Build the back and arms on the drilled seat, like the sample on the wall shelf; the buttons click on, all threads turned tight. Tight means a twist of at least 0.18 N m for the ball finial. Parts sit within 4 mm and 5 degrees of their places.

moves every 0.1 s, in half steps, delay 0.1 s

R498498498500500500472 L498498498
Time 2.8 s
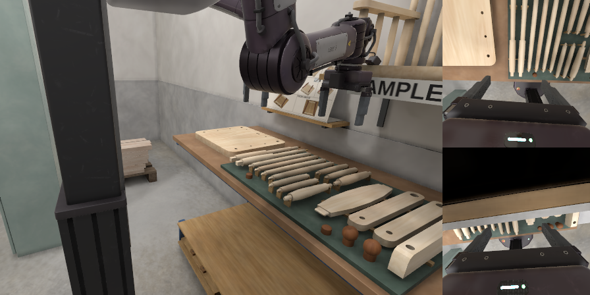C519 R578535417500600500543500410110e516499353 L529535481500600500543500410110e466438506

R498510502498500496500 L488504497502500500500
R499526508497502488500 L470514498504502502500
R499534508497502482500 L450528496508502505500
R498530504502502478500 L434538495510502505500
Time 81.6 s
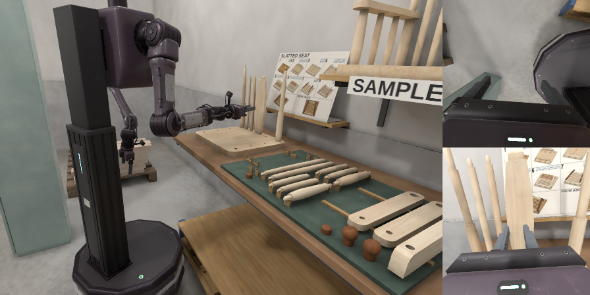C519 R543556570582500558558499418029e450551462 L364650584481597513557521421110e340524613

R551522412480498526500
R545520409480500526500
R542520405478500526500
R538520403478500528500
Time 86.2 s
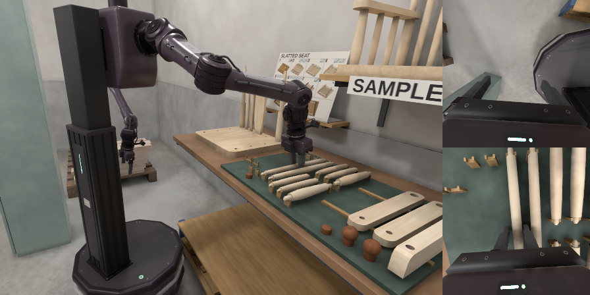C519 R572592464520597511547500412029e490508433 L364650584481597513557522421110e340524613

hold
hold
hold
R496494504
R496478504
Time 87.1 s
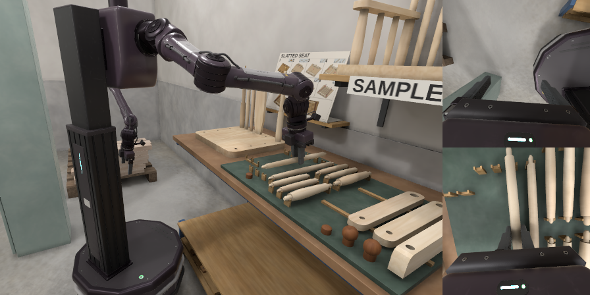C519 R572582466522597512548500412018e488507430 L364650584481597513557522421110e340524613

R497452542512500481500
R496452554514498473500
R493448566517498467500
R491446567519500467500e445536490
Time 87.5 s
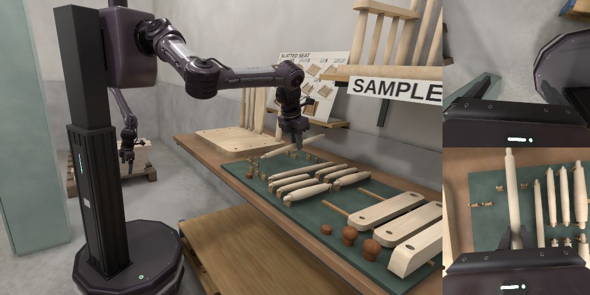C519 R571571476537591520549500413018e478514428 L364650584481597513557522421110e340524613

R489446567519500467500e444536494
R485450565519500465500e438540497
R481454561519502465500
R475454558519504467500
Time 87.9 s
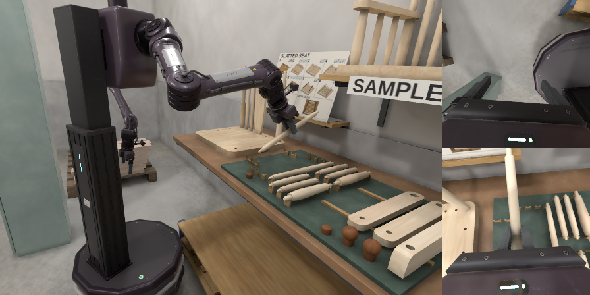C519 R569561490559575531548499412018e465523427 L364650584481597513557522421110e340524613

R473454558519504467500
R473456556519504465500
R472458554519504465500
R470458554519504465500
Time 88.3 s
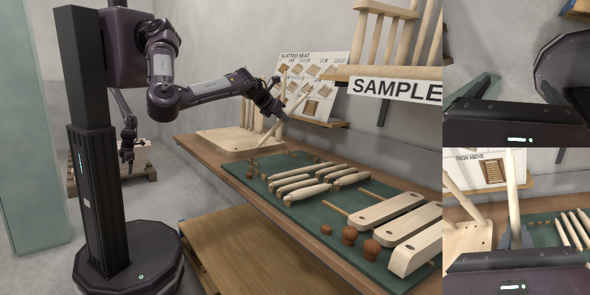C519 R564551503576553538545500411018e449531431 L364650584481597513557522421110e340524613

R469458556519504465500
R471460562519504465500e455532535
R473464566517502465500
R476472572517500465500
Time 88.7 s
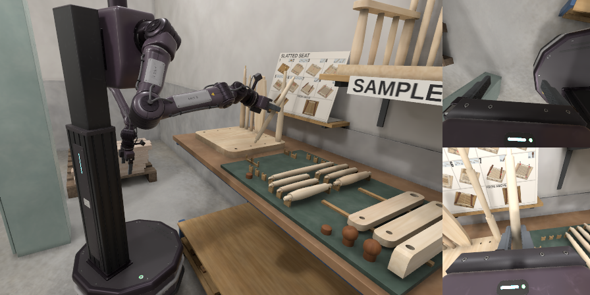C519 R557543517587527541543501410018e439538438 L364650584481597513557522421110e340524613

R477476582517498465500
R482486595517494467500
R486494603514490471500
R490502606514486473500
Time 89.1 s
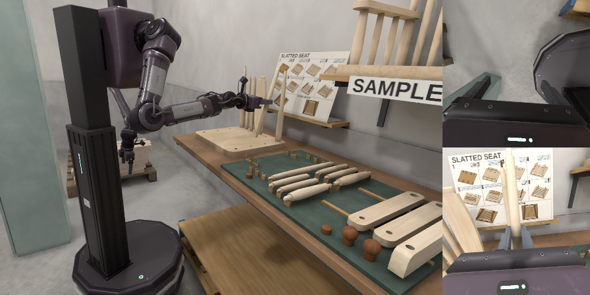C519 R553539536589499545545501411018e439548452 L364650584481597513557521421110e340524613

R494506602514486477500
R503510589511488483500
R512510575507490487500
R526512556505494492500
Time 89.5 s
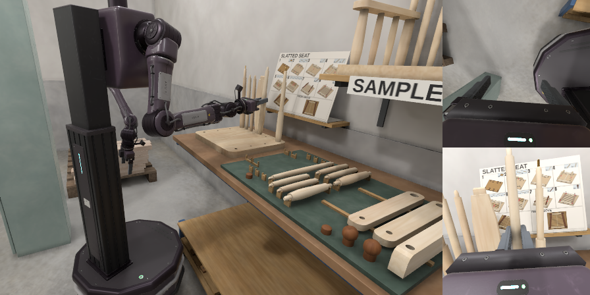C519 R554541558583481552554501416018e447553465 L364650584481597513557521421110e340524613

R537514539502498496500
R536514529
R528510520
R515504509
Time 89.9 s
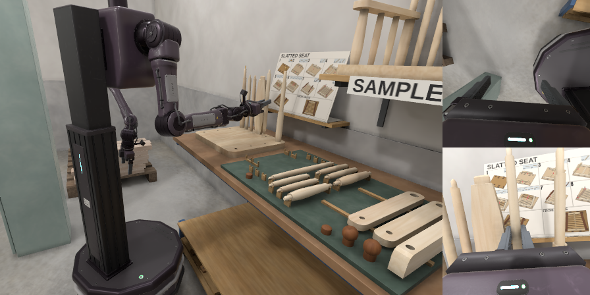C519 R561544567581477554555500416018e454554473 L364650584481597513557522421110e340524613

hold
hold
hold
hold
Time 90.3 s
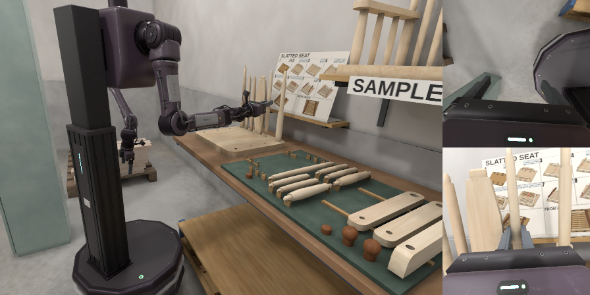C519 R562545567581478554555500417018e454554474 L364650584481597513557522421110e340524613

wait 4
R500498496
hold
hold
hold
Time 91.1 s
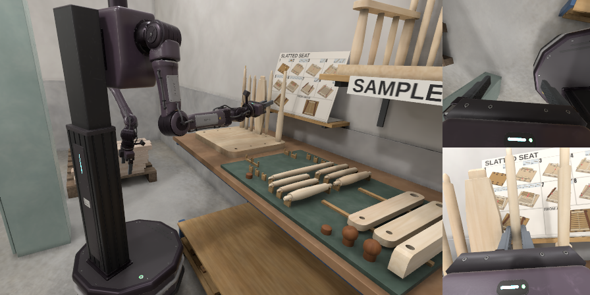C519 R563545567581478554555500416018e454554474 L364650584481597513557522421110e340524613

R498500498
R498506496
R500510494
R500510496
R500508498
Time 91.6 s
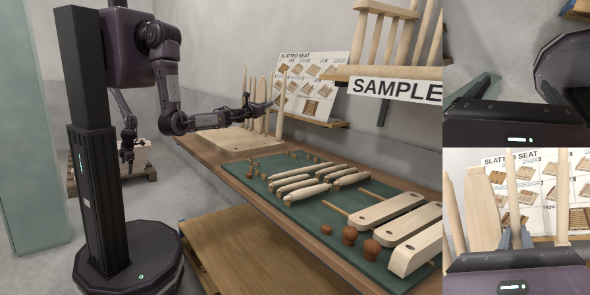C519 R563547567581478554555500416018e454554474 L364650584481597513557522421110e340524613

R498508498
R498510498
R498510498
R500510500
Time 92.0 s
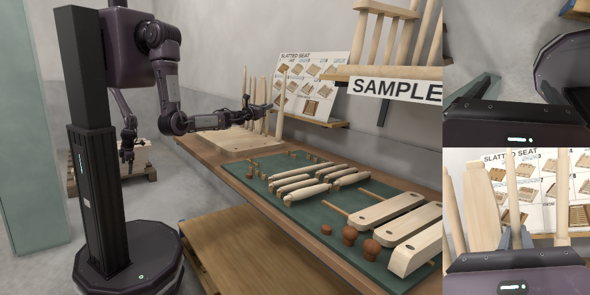C519 R563549567581477554555500417018e454554474 L364650584481597513557521421110e340524613

R500510500
R500510498
R498508498
R498510498
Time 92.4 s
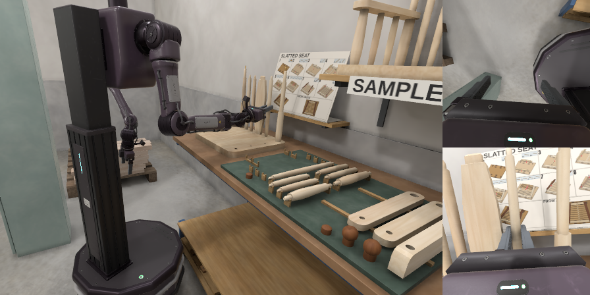C519 R563551567581478554555500416018e454554475 L364650584481597513557522421110e340524613

hold
hold
R500504498500498500511
hold
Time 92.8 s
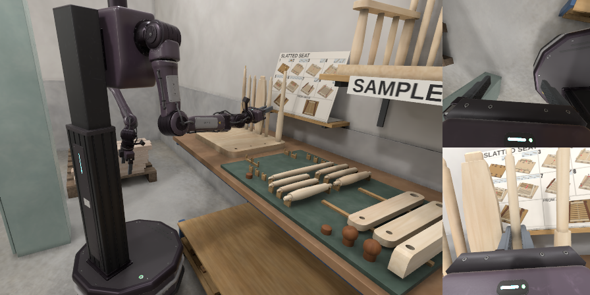C519 R563552567581477554555500417018e454554475 L364650584481597513557521421110e340524613

hold
hold
hold
hold
